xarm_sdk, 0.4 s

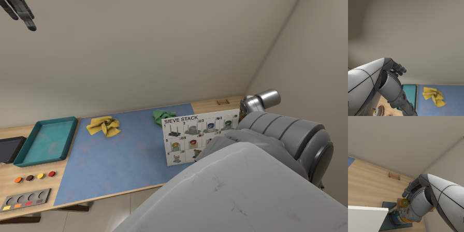R 191 -709 184, -2 0 -100, 52 -86 -1, 29, tips 15 28 134, 25 74 135, 7 73 135, -12 75 132. L 691 -61 670, 0 0 -100, -100 0 0, 104, tips 9 10 133, 25 -112 135, 6 -113 135, -11 -113 131. Base. Head -43 52. Camera 109 -55 783, 45 -43 -79, -69 -73 0
right.set_servo_cartesian([190.9, -709.4, 183.9, -179.5, 1.0, 31.1])
right.set_gripper_position(238)
right.move_thumb(14.9, 28.2, 133.8)
right.move_index(24.8, 73.6, 135.2)
right.move_middle(6.6, 73.3, 135.3)
right.move_ring(-11.7, 74.6, 131.8)
left.set_servo_cartesian([691.0, -60.9, 670.2, 179.9, 0.1, -90.0])
left.set_gripper_position(850)
left.move_thumb(8.8, 9.9, 133.1)
left.move_index(24.9, -112.4, 134.9)
left.move_middle(6.5, -112.6, 135.3)
left.move_ring(-11.3, -113.2, 131.3)
base.move(0.0, 0.0, 0.0)
head.move(-43.4, 51.6)

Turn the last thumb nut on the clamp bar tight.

right.set_servo_cartesian([190.2, -709.6, 184.3, -179.6, 0.0, 79.6])
right.set_gripper_position(243)
right.move_thumb(15.0, 27.6, 133.9)
right.move_index(24.6, 73.8, 135.2)
right.move_middle(6.6, 73.4, 135.3)
right.move_ring(-11.7, 74.2, 131.8)
left.set_servo_cartesian([691.4, -61.3, 670.0, 179.9, 0.1, -90.0])
base.move(-0.1, 0.0, 0.0)
